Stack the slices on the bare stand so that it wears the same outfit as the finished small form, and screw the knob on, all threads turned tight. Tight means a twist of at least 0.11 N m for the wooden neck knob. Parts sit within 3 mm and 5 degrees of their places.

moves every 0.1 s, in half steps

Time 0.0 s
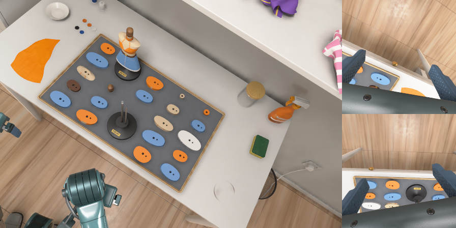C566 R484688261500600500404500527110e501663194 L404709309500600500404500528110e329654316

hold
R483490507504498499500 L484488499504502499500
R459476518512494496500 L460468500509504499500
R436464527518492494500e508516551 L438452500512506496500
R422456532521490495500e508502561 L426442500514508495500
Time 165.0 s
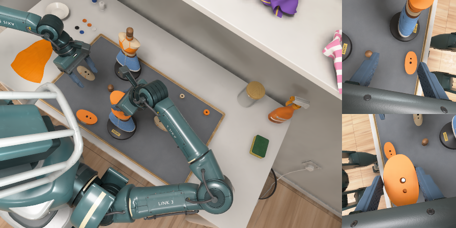C566 R495696337458587527553500585057e561658261 L465711361543586474448500415067e366657377

hold
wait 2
R500502500
R499506498
R499510498
R500512500
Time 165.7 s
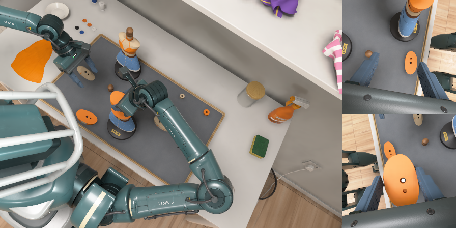C566 R495697337458587527552499585057e561658261 L465711361543586474448500415067e366657377

R500512500
R500512500
R500512500
R500512500
R500510500
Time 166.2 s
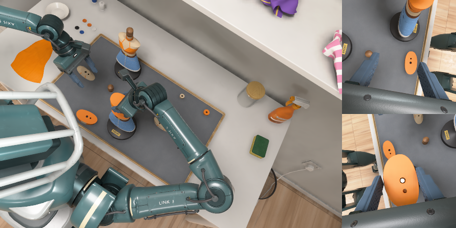C566 R495701337458587527552500585057e561659261 L465711361543586474448500415067e366657377

R500508500
hold
hold
hold
R500510500
R500522500
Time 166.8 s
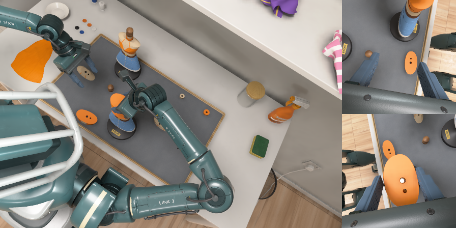C566 R495702337458587526552499585057e562660261 L465711361543586474448500415067e366657377

R500532500498500501500
R500536500
R500540500
R500544500500500500505e503506500
R499538498500500500505e503506500
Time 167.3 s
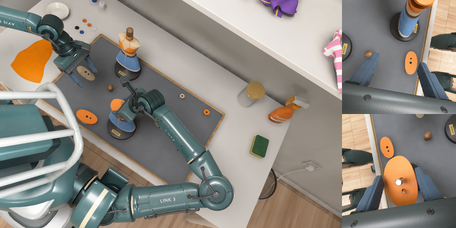C566 R495713337457587526553500585055e563663262 L465711361543586474448500415067e366657377

R499526498
R500514497
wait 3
L500500500
hold
hold
R500500500500500500500
hold
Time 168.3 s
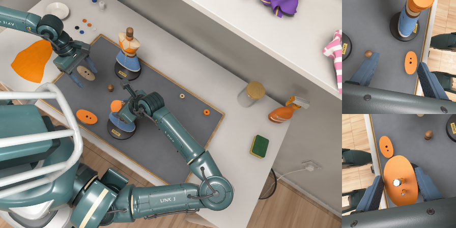C566 R495715337457586526553500585054e563664262 L465711361543586474448500415067e366658377

hold
hold
R500500500
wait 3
R500500500500500500519
hold
hold
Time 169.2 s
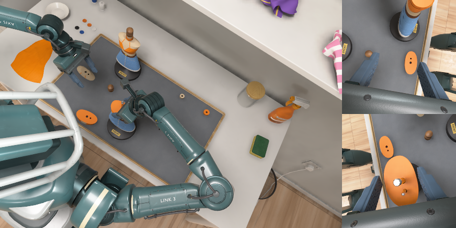C566 R495715337457586526553500585066e563664262 L465711361543586474448500415067e366658377

hold
hold
hold
R524494485499500498500 L495522479500494500496
R549486469 L492546459500490500500
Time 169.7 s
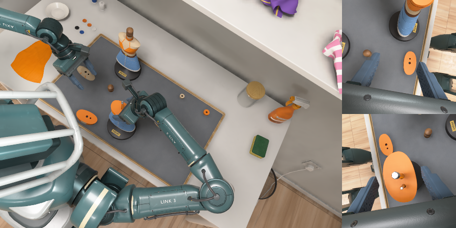C566 R498714335457587526553501585073e564665260 L464714358543586475450500413063e366658377

R566478459 L492568452500490500497
R574474458 L493584456500492500500
R583476461 L492594462500492500500
R589482462e499530431 L492594466500494500500e525530524
R590486464502498499500 L492590469500496500500e520558535
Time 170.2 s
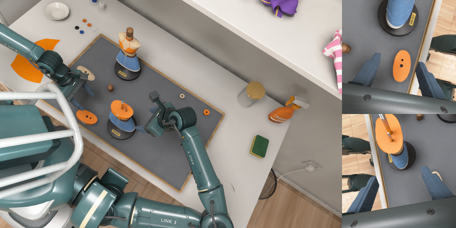C566 R520708324457586526553500585073e566674241 L462737347545587478456500410061e370661380

R584488469 L493584473500496500500e522564533
R571492475 L495570479e523554525
R553494481 L495552484500498500500e513546518
R527496490 L499526491e507530510
L499508498
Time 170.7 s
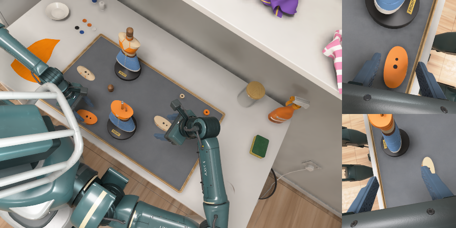C566 R533706319457586526552500585073e565679232 L461751343546586479458500409061e374674386

R503500500
hold
hold
L500500500
L500514500
L499540498
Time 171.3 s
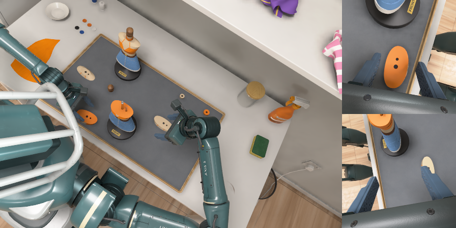C566 R533706319457587526552500585073e565679232 L461752343546586479458500409061e374675387

L498554497
L498552497500498500500
L499544498
L500536500
L500524500
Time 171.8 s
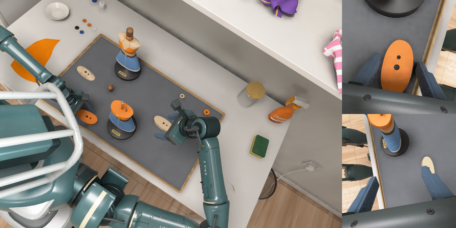C566 R533706319457587526552500585073e565679232 L461764343546586479459500409061e377685389

hold
hold
hold
L498506501500500503495
hold
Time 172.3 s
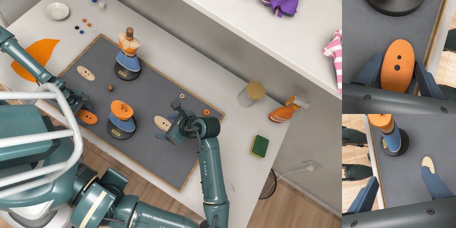C566 R533706319457587526552500585073e565679232 L461765343546586479459500409056e377685389

L500506500498500501495
hold
L499506498498500501495
hold
hold
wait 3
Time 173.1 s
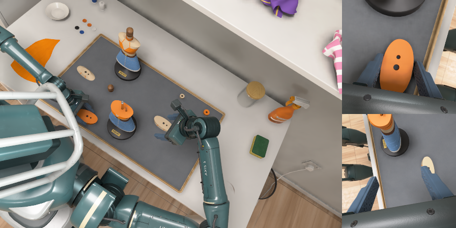C566 R533706319457587526552500585073e565679232 L461765343546586479459500409054e377685389

L500474500
L504440502
L513412508
L521404515
L529402523500502500500
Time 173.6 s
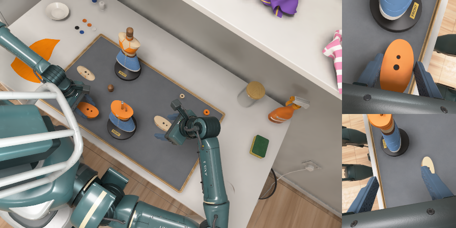C566 R533706319457587526552500585073e565679232 L464746345546587479459500409054e375675387

L534402527e501450484
L537402527500502500500
L539402526500502500500
L538402524500502500500
L538402524
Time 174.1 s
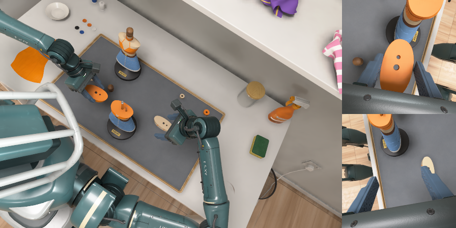C566 R533706319457587526552500585073e565679232 L474719352545587478457500410054e376664384

L541402519500502500500
L547404513500504500500e537462490
L552408499e548458487
L556416481500504497500e557460486
L559442452499508498500e568464485
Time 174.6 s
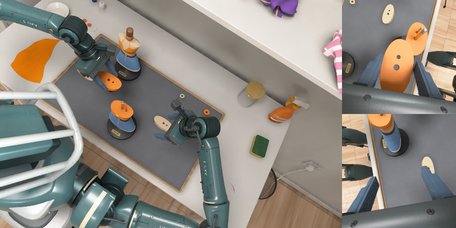C566 R533706319457587526552500585073e565679232 L487695351544586476453500412054e387654381

L560468429500510500500
L553490424500508500500
L542502432499506498500
L527514456
L513522478
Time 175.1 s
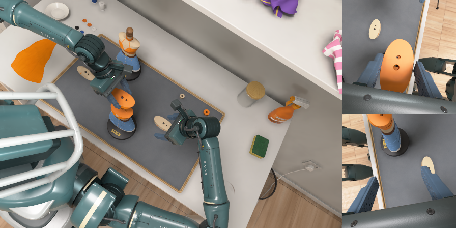C566 R533706319457587526552500585073e565679232 L498695335543586474448500414054e404649377

L504518492500502500500
hold
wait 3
L497500500
L497502500
L499506498
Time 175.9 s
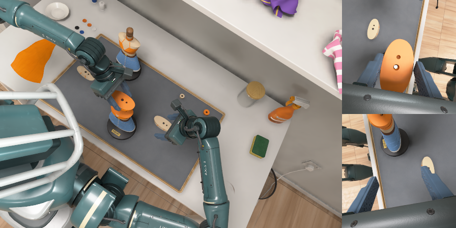C566 R533706319457587526552500585073e565679232 L498697334543586473448500415054e405649377

L500510500
L500510500
L500510500
L500510500
L500510500
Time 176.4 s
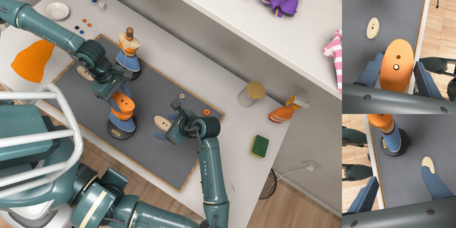C566 R533706319457587526552500585073e565679232 L498699334543587473448500415054e405650378

L500510500
L500510500
L500510500
L500508500
hold
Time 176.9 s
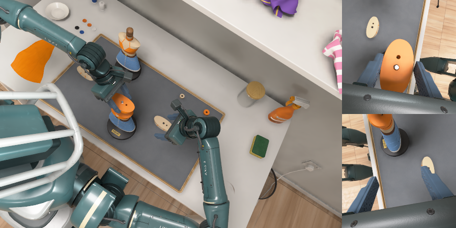C566 R533706319457587526552500585073e565679232 L498702334543587473448500415054e405651378

hold
hold
L500512500
L500528500e502500499
L500538500e503502500
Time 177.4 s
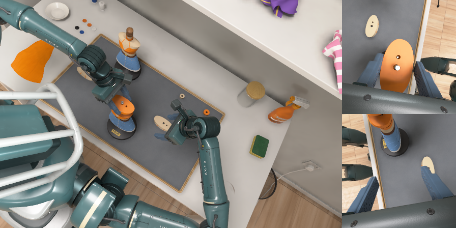C566 R533706319457587526552500585073e565679232 L498706334543586473448500415054e405651378

L500540500502500499500e505508504
L500538500
L499530498
L499516498
hold
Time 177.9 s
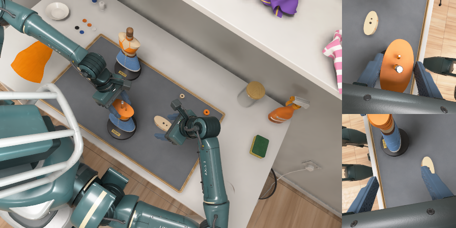C566 R533706319457587526552500585073e565679232 L498713334543586474448500415054e407653379

hold
L500500500500500500516
hold
hold
hold
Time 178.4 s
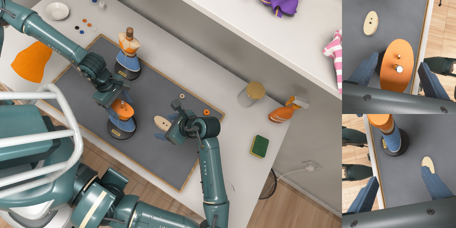C566 R533706319457587526552500585073e565679232 L498713334543586474448500415070e407653379

hold
hold
R503524515500500500495 L476488515
R508552528 L451476531
R510570537498502501500 L436470544
R514578542500502500496 L429472549
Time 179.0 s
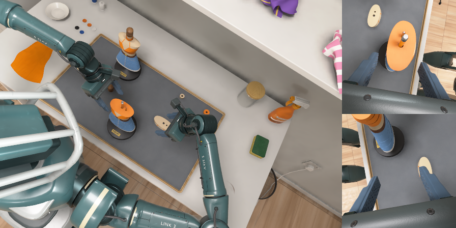C566 R535717325457586526552500585065e566680236 L488708341543586474448501415070e396654381

R515584544500502500500 L427476556e408518506
R514584547500504500500 L424482563
R514582547 L428486565
R515582544 L433490561
R514578539502502499500e505506544 L446492552
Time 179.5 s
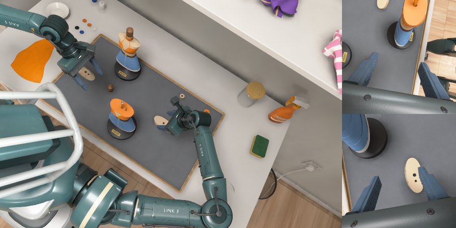C566 R539740337457586526554501584064e568682247 L469704357544586474448501415070e372662382

R513570538 L461494538500498503500
R511554532 L478496521
R509542523500502500500
R505522511 L500500500
R501506504
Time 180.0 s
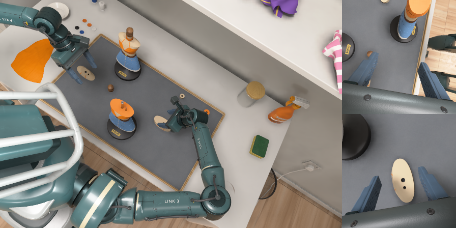C566 R541751344458587527555500584064e569684256 L465703361543587474448500414070e366665381

hold
R500500500
R500504500
R502526499
R502550499
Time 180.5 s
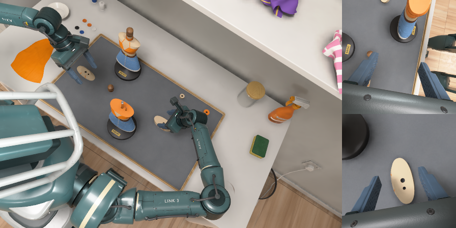C566 R541755344458587527555500584064e569685256 L465703361543587474448500414070e367665381

R500556500
R500550500
R500538500
R500530500
R500516500
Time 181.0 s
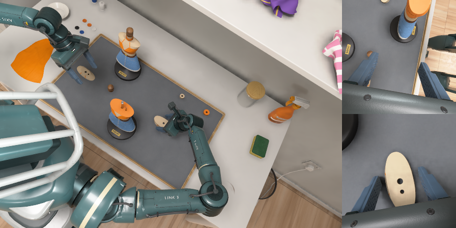C566 R541765344458586528555500584064e569690259 L465703361543587474448500414070e367665381

hold
hold
R502506499497500500495
hold
hold
R499508498498500501495
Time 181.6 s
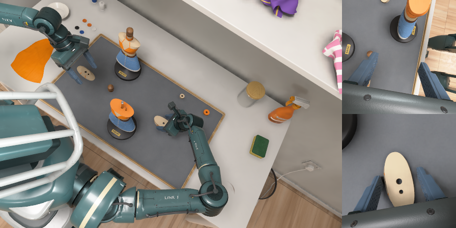C566 R541765344459587528554499584059e569690259 L465703361543587474448500414070e367665381

hold
R498508497498500501495
hold
R499508496497500500495
hold
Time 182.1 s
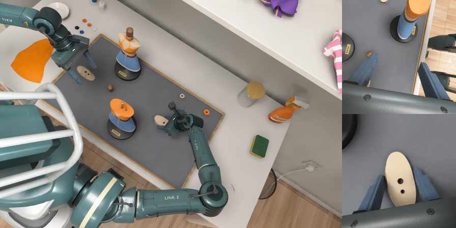C566 R541765344458586528555499584049e569690259 L465703361543587474448500414070e367665381

R498508497498500501495
hold
hold
R498478497
R495446496e499474488
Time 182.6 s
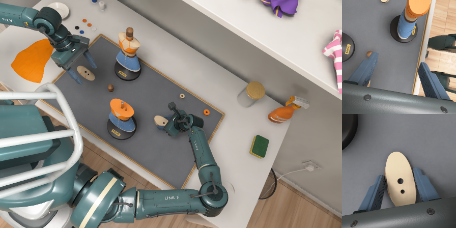C566 R541764344458586528555500584049e569690258 L465703361543587474448500414070e367665381

R487418499e498462487
R475410496
R465408496500498500500
R456410495
R452410495
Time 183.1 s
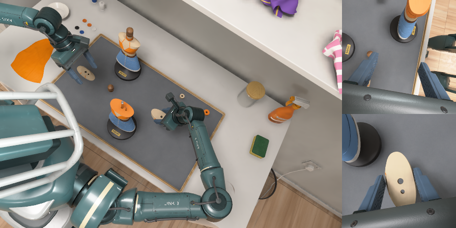C566 R534741343458587528554499584049e568681254 L465703361543587474448500414070e367665381

R451410494
R454410494498498501500e493462500
R454410494e491458504
R452410495
R449412495
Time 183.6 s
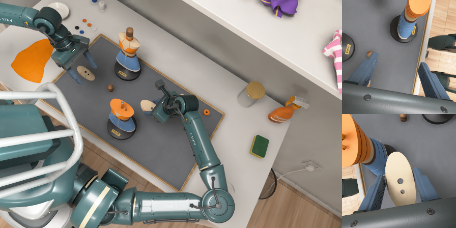C566 R521716341458587527554500584049e566671254 L465703361543587474448500414070e367664381

R448414493500498500500
R445416493
R438422493e482454516
R432432492
R430460492
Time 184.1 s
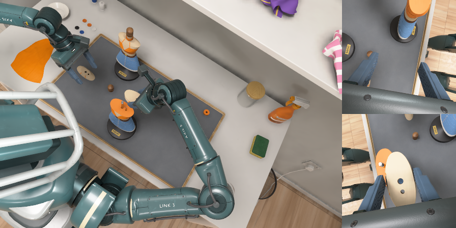C566 R505695339458587527554500584049e562660258 L465703361543587474448500414070e367664381

R434488491500498500500
R455510496
R477520499
R492518499
hold
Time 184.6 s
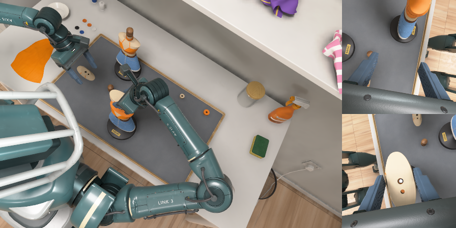C566 R495696338458587526553500585049e560657262 L465703361543587474448500414070e367664381

hold
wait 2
R502500499
R502504499
R500508500
R500510500
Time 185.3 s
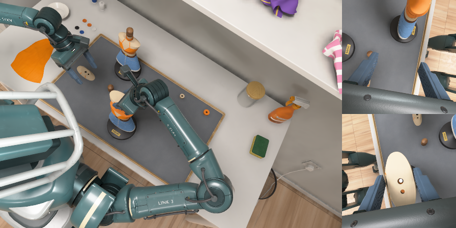C566 R495697338458587526553500585049e561658261 L465703361543587474448500414070e367664381

R500510500
R500508500
R500508500
R500510500
R500510500
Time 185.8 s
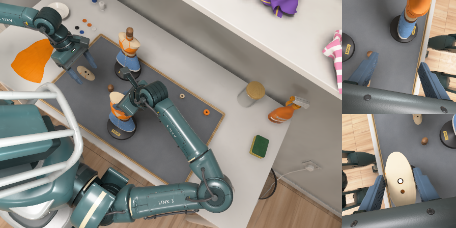C566 R495700338458587526553500585049e561658261 L465703361543587474448500414070e367664381

R500510500
R500510500
R500508500
R500504500
hold
